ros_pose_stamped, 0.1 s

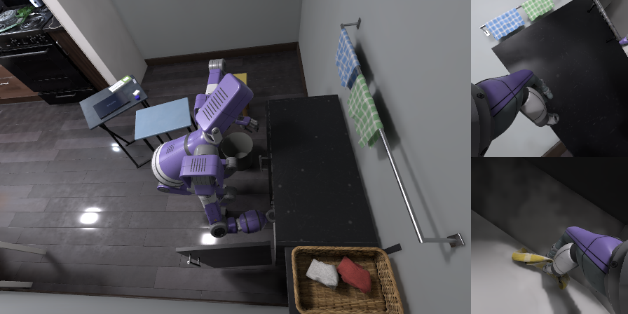R 649 -239 481, 71 13 -69, 68 13 73, 0, tips 14 35 125, 21 49 125, 3 50 127, -12 47 122. L 350 268 578, 58 -18 -80, -76 24 -60, 36, tips 15 -21 124, 21 -72 125, 4 -72 125, -12 -73 122. Base. Camera 439 -645 1750, -15 52 -84, 99 4 -15
right_pose: {position: {x: 0.6495, y: -0.2390, z: 0.4805}, orientation: {x: 0.587, y: 0.706, z: 0.303, w: 0.253}}
right_gripper: {position: 0.0000}
right_thumb: {thumb_x: 0.0144, thumb_y: 0.0355, thumb_z: 0.1253}
right_index: {index_x: 0.0212, index_y: 0.0494, index_z: 0.1254}
right_middle: {middle_x: 0.0028, middle_y: 0.0496, middle_z: 0.1268}
right_ring: {ring_x: -0.0125, ring_y: 0.0466, ring_z: 0.1217}
left_pose: {position: {x: 0.3505, y: 0.2683, z: 0.5780}, orientation: {x: -0.561, y: 0.764, z: -0.256, w: 0.189}}
left_gripper: {position: 0.0362}
left_thumb: {thumb_x: 0.0151, thumb_y: -0.0210, thumb_z: 0.1243}
left_index: {index_x: 0.0209, index_y: -0.0723, index_z: 0.1250}
left_middle: {middle_x: 0.0038, middle_y: -0.0721, middle_z: 0.1252}
left_ring: {ring_x: -0.0123, ring_y: -0.0728, ring_z: 0.1217}
base: {forward: 0.0000, left: 0.0000, turn_left: 0.000}

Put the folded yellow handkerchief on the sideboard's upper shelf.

right_pose: {position: {x: 0.6462, y: -0.2388, z: 0.4772}, orientation: {x: 0.589, y: 0.709, z: 0.297, w: 0.250}}
right_thumb: {thumb_x: 0.0170, thumb_y: 0.0606, thumb_z: 0.1155}
right_index: {index_x: 0.0197, index_y: 0.0356, index_z: 0.1193}
right_middle: {middle_x: 0.0048, middle_y: 0.0409, middle_z: 0.1222}
right_ring: {ring_x: -0.0125, ring_y: 0.0465, ring_z: 0.1217}
left_gripper: {position: 0.0366}
left_thumb: {thumb_x: 0.0150, thumb_y: -0.0207, thumb_z: 0.1243}
left_index: {index_x: 0.0212, index_y: -0.0723, index_z: 0.1256}
left_middle: {middle_x: 0.0040, middle_y: -0.0719, middle_z: 0.1251}
left_ring: {ring_x: -0.0123, ring_y: -0.0730, ring_z: 0.1219}
base: {forward: 0.0001, left: -0.0001, turn_left: 0.000}
